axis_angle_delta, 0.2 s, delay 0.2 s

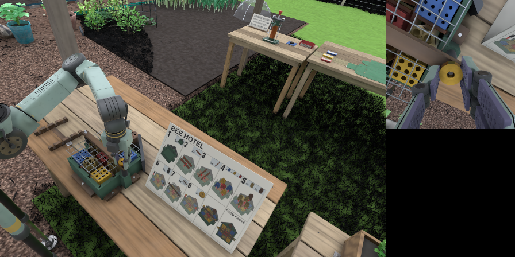R 469 -316 162, 0 0 -100, 50 -87 0, 27. Base. Camera 207 -785 821, 61 41 -68, 63 -77 10

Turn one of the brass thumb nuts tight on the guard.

position: 0.2 0.1 0.1; rotation: 0.00 0.00 -1.00 52.4; gripper: 2.1
base: 0.0 0.0 0.0
